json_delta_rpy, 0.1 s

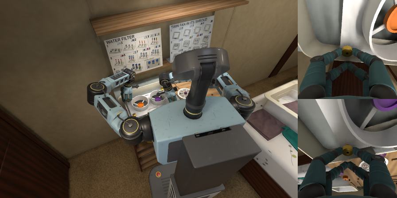R 422 -74 73, -5 -33 -94, 99 -12 -1, 16, tips 18 -15 130, 19 17 131, -19 5 127, -19 -4 127. L 524 271 71, -9 28 -96, -95 -30 0, 16, tips 19 15 130, 19 -17 131, -19 -5 127, -19 5 127. Base. Camera -240 205 828, 69 -10 -72, -20 -98 -6

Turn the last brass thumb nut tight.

{"right": {"position": {"x": -1.5, "y": 0.6, "z": 0.3}, "rotation": {"roll": -0.2, "pitch": 0.1, "yaw": -5.9}, "grip": 0.01}, "left": {"position": {"x": 1.0, "y": 0.1, "z": 0.1}, "rotation": {"roll": 0.7, "pitch": 0.0, "yaw": -4.5}, "grip": 0.01, "index": {"index_x": 0.0, "index_y": 1.2, "index_z": -0.5}, "ring": {"ring_x": 0.0, "ring_y": -0.6, "ring_z": -1.2}}}
